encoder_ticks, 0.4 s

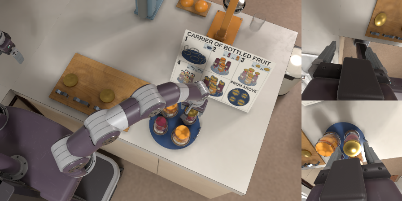R joints 37 56 13 66 2 44 -38, 477 -493 1050, 3 0 -100, 0 -100 0, 71. L joints 23 4 24 118 0 34 -23, 333 303 1183, 0 0 -100, 0 -100 0, 94. Torso joints 906. Base. Camera -11 -515 2330, 33 15 -93, 41 -91 0
2466,2687,2197,2797,2070,2543,1617,71,2310,2088,2325,3392,2048,2435,1785,94,906,0,0,2048

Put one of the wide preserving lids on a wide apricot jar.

2431,2586,2222,2889,2069,2525,1652,71,2311,2089,2325,3392,2048,2435,1785,94,906,0,0,2048
